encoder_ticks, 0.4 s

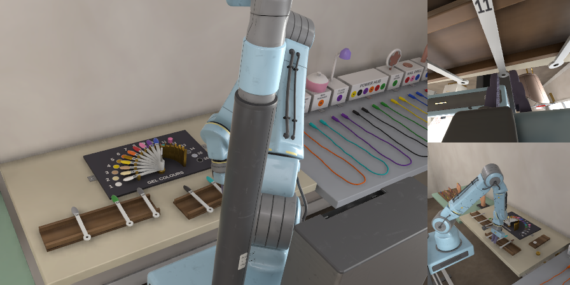R joints 41 43 31 135 -58 45 17, 331 -106 832, -37 -2 -93, 4 -100 1, 17. Torso joints 524. Base. Camera -444 513 1679, 68 -48 -56, -53 -84 8
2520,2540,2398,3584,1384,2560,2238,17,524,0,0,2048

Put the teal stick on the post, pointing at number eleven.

2524,2532,2404,3586,1391,2567,2229,0,524,0,0,2048
